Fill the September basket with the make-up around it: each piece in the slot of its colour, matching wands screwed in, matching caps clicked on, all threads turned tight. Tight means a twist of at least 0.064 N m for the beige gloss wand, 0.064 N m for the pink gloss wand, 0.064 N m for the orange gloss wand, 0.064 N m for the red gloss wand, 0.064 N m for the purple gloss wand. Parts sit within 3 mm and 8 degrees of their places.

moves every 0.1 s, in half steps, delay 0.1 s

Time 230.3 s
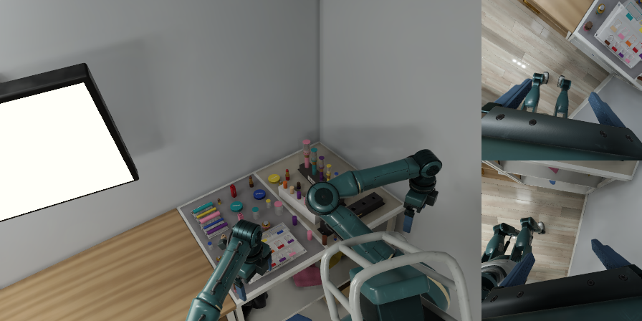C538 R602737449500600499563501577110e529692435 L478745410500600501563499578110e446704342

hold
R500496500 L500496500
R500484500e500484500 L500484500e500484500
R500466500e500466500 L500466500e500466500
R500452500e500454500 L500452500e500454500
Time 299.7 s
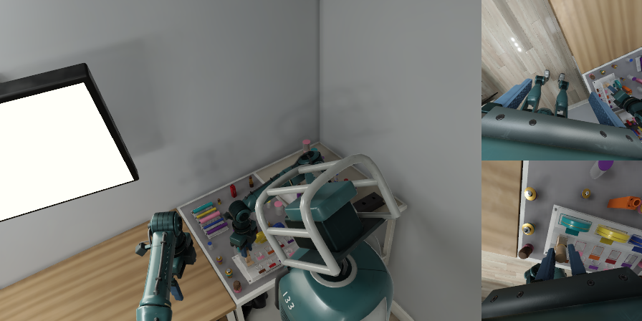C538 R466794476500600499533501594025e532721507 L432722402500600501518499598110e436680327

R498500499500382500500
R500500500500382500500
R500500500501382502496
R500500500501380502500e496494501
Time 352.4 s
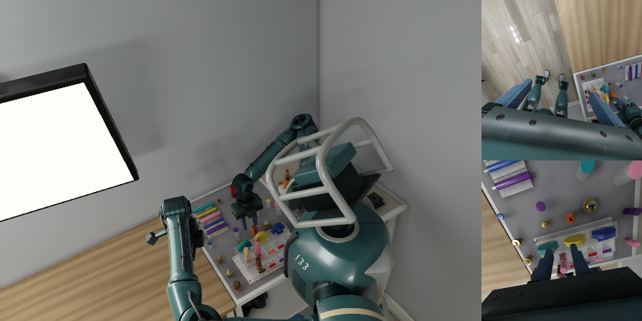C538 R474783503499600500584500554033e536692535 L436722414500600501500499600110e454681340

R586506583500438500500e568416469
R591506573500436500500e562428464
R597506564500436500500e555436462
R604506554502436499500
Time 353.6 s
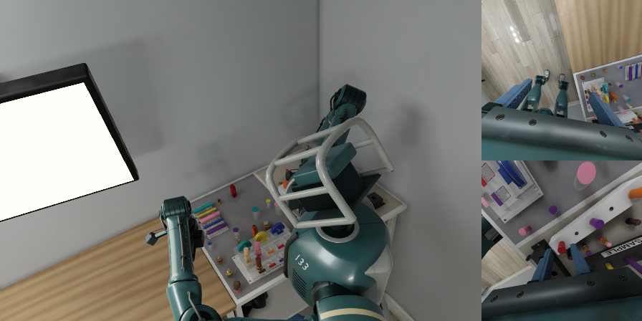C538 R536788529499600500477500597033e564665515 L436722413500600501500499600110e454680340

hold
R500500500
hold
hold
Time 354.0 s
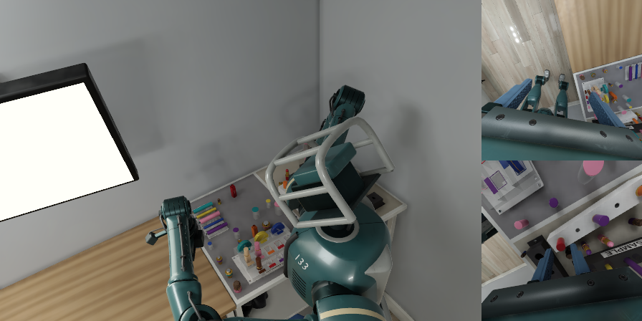C538 R537790529500600500475500597033e563666516 L436722413500600501500499600110e454680340

hold
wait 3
R501502502
hold
hold
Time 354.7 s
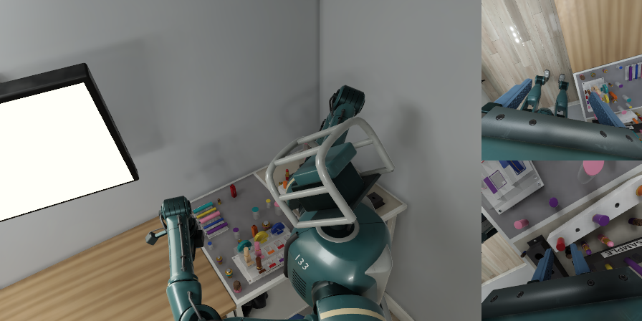C538 R537790530500600500474500597033e563666516 L436722414500600501500499600110e454680340

hold
R499506496
R496516495500500500496
R499528496
R500538500500500500496
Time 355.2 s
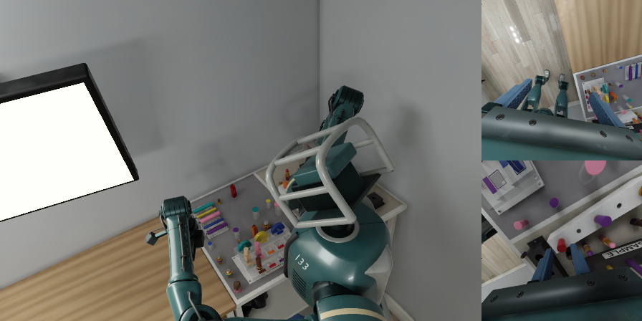C538 R536792529500600500474500597029e561668518 L436722413500600501500499600110e454680340

R500534500500500500496
R500522500500500500496
R500508500500500500496
R500502500500500500496
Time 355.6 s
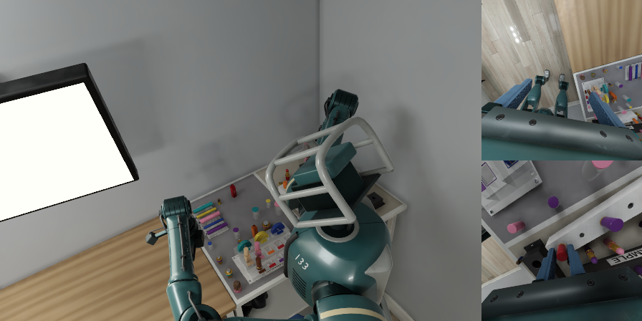C538 R537798529500600500474500597021e560672522 L436722414500600501500499600110e454680340

R500500500500500500496
R500500500500500500496
R500496500
R500472500500500500496
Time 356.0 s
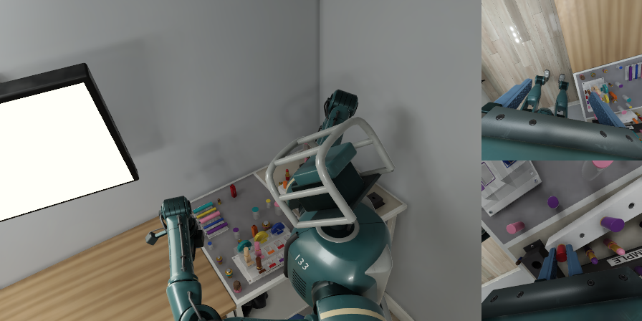C538 R536798529500600500474500597018e560672521 L436722414500600501500499600110e454680340

R500444500e518454463
R498414501e535438437
R489400499500498500500
R458420498498488501500
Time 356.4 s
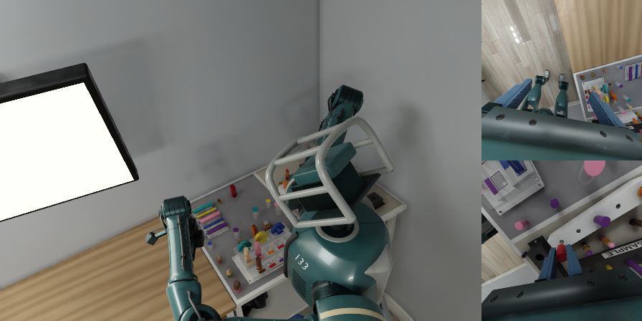C538 R536784529500600500475500597018e565660510 L436722414500600501500499600110e454681341

R420452499498478501500
R393482505498470501500
R382496511501468502500
R378500518501466502500
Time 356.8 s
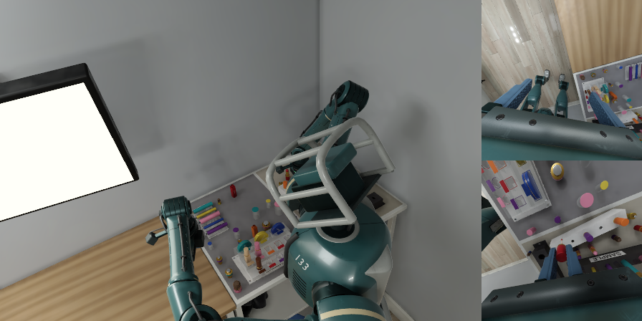C538 R519775530500600500458501591018e559662515 L436722414500600501500499600110e454681341

R380500526501464502500
R383502536501464502500
R386502545501464502500
R390502552499464502500
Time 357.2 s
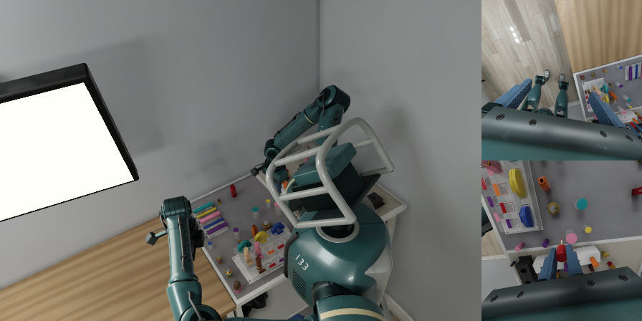C538 R494775537500600500436500577018e548674527 L436722414500600501500499600110e454681340

R397500559501464502500
R402500570501464502500
R405500579501462502500
R411502586501464502500
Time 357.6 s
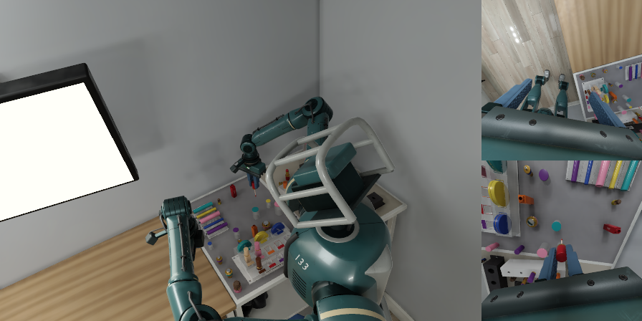C538 R472775551500600499418500557018e536690535 L436722413500600501500499600110e454681340

R417502590502466501500
R426502594502466501500
R436506591502470501500
R456518568502478501500
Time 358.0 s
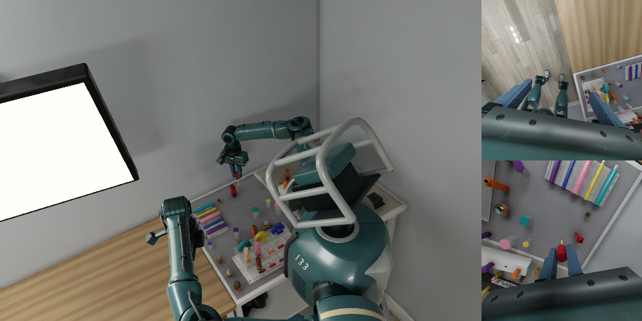C538 R455776570499600498406500535018e519713536 L436722414500600501500499600110e454681340

R476526539504488499500
R489516520504494499500
hold
R501500502
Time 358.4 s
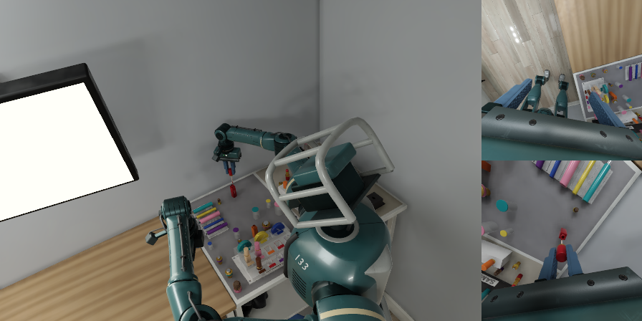C538 R450779577500600498404500527018e511719534 L436722413500600501500499600110e454681340

hold
hold
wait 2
R498502499
R495506497502500499500
